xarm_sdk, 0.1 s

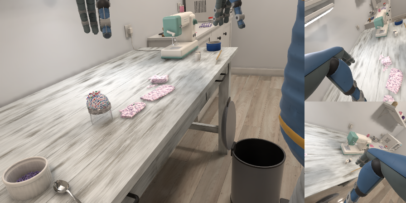R 795 -133 970, 0 0 -100, 100 0 0, 154, tips 26 -17 196, 37 167 199, 7 168 200, -22 168 194. L 667 439 1028, 0 0 -100, -100 0 0, 154, tips 26 17 196, 37 -167 198, 7 -168 200, -22 -169 194. Camera -200 527 1113, 89 -24 -40, -30 -95 -10
right.set_servo_cartesian([794.6, -133.4, 969.8, -180.0, 0.1, 90.0])
right.set_gripper_position(850)
right.move_thumb(26.3, -17.3, 196.4)
right.move_index(37.1, 167.0, 198.5)
right.move_middle(7.0, 167.8, 199.6)
right.move_ring(-22.1, 168.4, 193.7)
left.set_servo_cartesian([667.1, 438.7, 1027.9, 179.9, -0.1, -89.9])
left.set_gripper_position(850)
left.move_thumb(26.4, 17.3, 196.4)
left.move_index(37.1, -167.1, 198.5)
left.move_middle(7.0, -167.7, 199.6)
left.move_ring(-22.1, -168.5, 193.7)

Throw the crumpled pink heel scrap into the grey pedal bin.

right.set_servo_cartesian([794.8, -134.6, 969.9, -180.0, 0.1, 90.0])
left.set_servo_cartesian([666.8, 438.0, 1027.9, 179.9, -0.1, -89.9])
